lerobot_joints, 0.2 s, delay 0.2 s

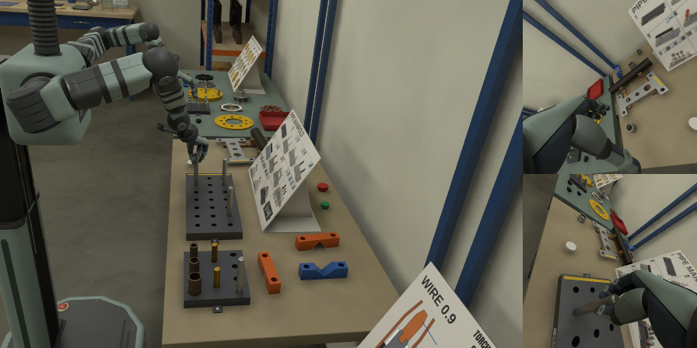R joints 112 -9 48 97 24 16 -29, 450 129 129, -2 2 -100, 72 70 0, 9, tips 13 28 105, 20 49 106, 5 49 105, -8 36 47. L joints 171 89 26 125 84 21 -33, 411 430 252, 0 0 -100, -91 -42 0, 81, tips 13 10 103, 18 -89 104, 3 -89 105, -11 -90 102. Torso joints 817. Base. Camera 400 -1251 808, 18 87 -46, 98 -16 8
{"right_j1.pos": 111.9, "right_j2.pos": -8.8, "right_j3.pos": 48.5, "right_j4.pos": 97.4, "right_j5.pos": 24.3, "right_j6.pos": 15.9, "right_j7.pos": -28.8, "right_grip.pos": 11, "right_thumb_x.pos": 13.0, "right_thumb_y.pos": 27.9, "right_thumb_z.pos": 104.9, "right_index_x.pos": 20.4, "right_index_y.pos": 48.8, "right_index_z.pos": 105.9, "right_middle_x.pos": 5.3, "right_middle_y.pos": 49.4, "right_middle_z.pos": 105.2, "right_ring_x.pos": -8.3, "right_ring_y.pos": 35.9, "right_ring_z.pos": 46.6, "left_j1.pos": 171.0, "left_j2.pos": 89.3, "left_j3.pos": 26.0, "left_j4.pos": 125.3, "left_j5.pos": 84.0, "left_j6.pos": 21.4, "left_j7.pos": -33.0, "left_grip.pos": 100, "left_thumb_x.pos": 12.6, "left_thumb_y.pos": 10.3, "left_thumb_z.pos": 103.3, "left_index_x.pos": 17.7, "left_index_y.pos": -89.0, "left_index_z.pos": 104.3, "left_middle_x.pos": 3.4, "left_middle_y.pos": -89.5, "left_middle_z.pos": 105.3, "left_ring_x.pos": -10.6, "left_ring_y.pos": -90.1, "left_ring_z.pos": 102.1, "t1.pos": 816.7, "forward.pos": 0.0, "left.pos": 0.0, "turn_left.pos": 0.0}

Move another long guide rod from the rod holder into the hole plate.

{"right_j1.pos": 110.6, "right_j2.pos": -9.2, "right_j3.pos": 47.6, "right_j4.pos": 96.7, "right_j5.pos": 23.5, "right_j6.pos": 16.7, "right_j7.pos": -29.3, "right_grip.pos": 0, "right_thumb_x.pos": 14.9, "right_thumb_y.pos": 39.9, "right_thumb_z.pos": 99.9, "right_index_x.pos": 18.8, "right_index_y.pos": 41.7, "right_index_z.pos": 103.5, "right_middle_x.pos": 5.3, "right_middle_y.pos": 44.4, "right_middle_z.pos": 103.2, "right_ring_x.pos": -8.3, "right_ring_y.pos": 35.9, "right_ring_z.pos": 46.6, "left_j1.pos": 171.0, "left_j2.pos": 89.3, "left_j3.pos": 26.0, "left_j4.pos": 125.3, "left_j5.pos": 84.0, "left_j6.pos": 21.4, "left_j7.pos": -33.0, "left_grip.pos": 100, "left_thumb_x.pos": 12.6, "left_thumb_y.pos": 10.3, "left_thumb_z.pos": 103.3, "left_index_x.pos": 17.8, "left_index_y.pos": -89.0, "left_index_z.pos": 104.3, "left_middle_x.pos": 3.4, "left_middle_y.pos": -89.5, "left_middle_z.pos": 105.3, "left_ring_x.pos": -10.6, "left_ring_y.pos": -90.1, "left_ring_z.pos": 102.1, "t1.pos": 816.7, "forward.pos": 0.1, "left.pos": 0.0, "turn_left.pos": 0.0}
